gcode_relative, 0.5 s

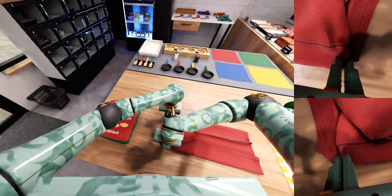R 276 -85 817, 1 0 -100, -25 -97 -1, 3. L 433 -122 816, -1 -1 -100, 23 97 -1, 7. Base. Head 0 52. Camera 147 1 1352, 62 0 -78, 0 -100 0

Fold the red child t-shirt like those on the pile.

T1 G91 G1 X-0.3 Y-1.7 Z18.6 A-1.6 B0.5 C-0.1 S0.0
T2 G91 G1 X-0.5 Y-3.6 Z16.4 A-1.7 B0.4 C-0.5 S6.9
